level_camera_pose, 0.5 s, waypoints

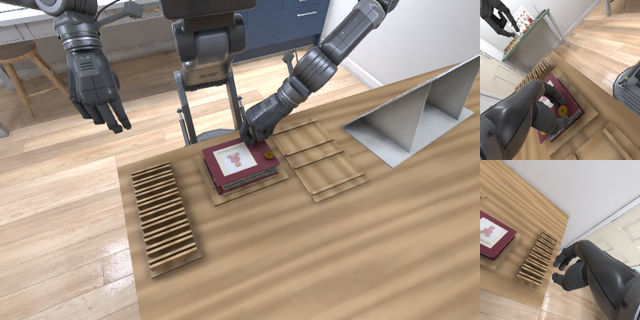R -245 358 384, 0 100 0, 32 0 -95, 10, tips 15 34 124, 24 59 125, 7 59 125, -10 40 66, -22 39 60. L 49 494 469, -1 100 0, 98 1 22, 24, tips 16 -28 123, 23 -66 125, 6 -67 125, -11 -43 56, -22 -42 51. Base. Camera 556, 0 79 62, 100 0 0
R439590346500600500532500405010t500500500i500500500m500500500r500500500l500500500 L512624367499600500598501522024t500500500i500500500m500500500r500500500l500500500 B500500500

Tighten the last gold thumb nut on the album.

Rt501500500i501499500m500501500l500499499 L512624367499600500569501573023t501500499 B501499500
